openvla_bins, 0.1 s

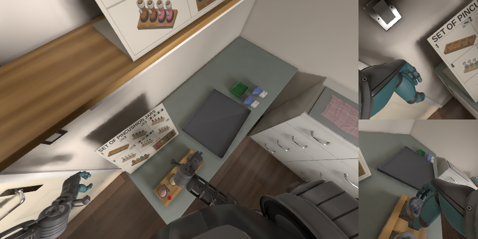R 86 249 750, 0 36 93, 75 -62 24, 65, tips 15 7 124, 24 87 126, 6 87 125, -10 40 66. L -449 305 592, -2 37 93, 58 76 -29, 29, tips 15 -25 124, 24 -69 125, 6 -69 126, -10 -40 66. Base. Head -19 69. Camera 871, 0 -36 -93

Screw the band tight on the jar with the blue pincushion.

128 127 128 128 114 92 174 128 128 128 128 128 128 128 128 128 128 128 128 128 128 128 128 128 128 78 128 128 128 128 128 128 128 128 128 128 128 128 128 128 128 128 128
